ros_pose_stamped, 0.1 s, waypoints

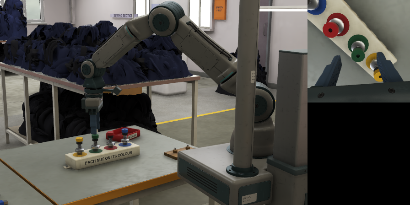R 496 378 949, 0 0 -100, -88 48 0, 60. Base. Camera -987 896 1373, 87 -45 -21, -46 -89 0
pose: {position: {x: 0.4960, y: 0.3784, z: 0.9486}, orientation: {x: 0.509, y: -0.861, z: 0.001, w: 0.002}}
gripper: {position: 0.0597}
base: {forward: 0.0000, left: 0.0000, turn_left: 0.000}

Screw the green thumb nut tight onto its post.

pose: {position: {x: 0.4691, y: 0.3733, z: 0.9977}, orientation: {x: 0.510, y: -0.860, z: 0.000, w: 0.002}}
base: {forward: 0.0001, left: 0.0000, turn_left: 0.000}
